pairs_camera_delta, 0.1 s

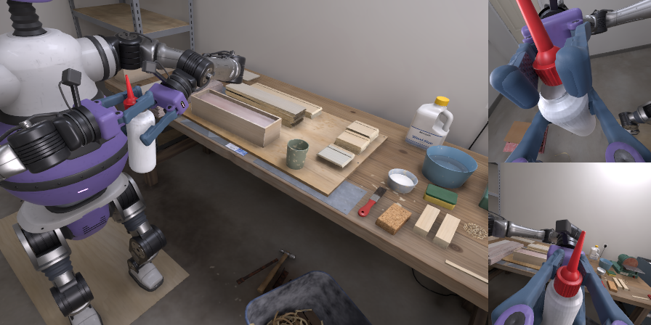R -211 -134 648, 58 -52 63, 81 39 -43, 19. L -227 -64 678, -53 77 -36, -83 -37 43, 43. Camera 721, 5 -80 -60

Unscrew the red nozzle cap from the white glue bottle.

R: position x=-6 y=+4 z=-4 rotation rx=+0.1 ry=-8.5 rz=-7.8 grip=-19 | L: position x=-3 y=+0 z=+0 rotation rx=-0.6 ry=+9.9 rz=+7.5 grip=-6
